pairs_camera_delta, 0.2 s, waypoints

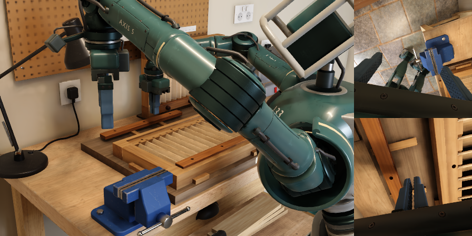R -79 -28 1491, -1 93 36, 70 27 -67, 6. L -134 -14 798, -2 93 36, -20 -35 91, 110. Base. Camera 621, 2 -93 -36

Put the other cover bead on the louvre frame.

R: position x=-22 y=-3 z=+21 rotation rx=-0.1 ry=-0.2 rz=+0.4 grip=+36 | L: position x=+0 y=+0 z=+0 | base forward=+0 left=+0 turn_left=+0.0
